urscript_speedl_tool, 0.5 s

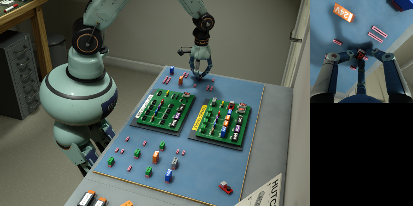R 201 787 1386, 0 100 -1, 34 1 94, 24, tips 0 -19 146, 17 11 146, -18 10 146. Base. Camera 1684, 0 56 83, 100 -1 0

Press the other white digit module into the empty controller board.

speedl(in_tool([0.001, -0.160, -0.081, 0.00, 0.01, -0.01]), a=5)
rq_move(238)
set_thumb([0.000, 0.000, 0.000])
set_index([0.002, -0.002, 0.002])
set_middle([0.000, 0.000, 0.000])
set_base([0.000, 0.000, 0.000])
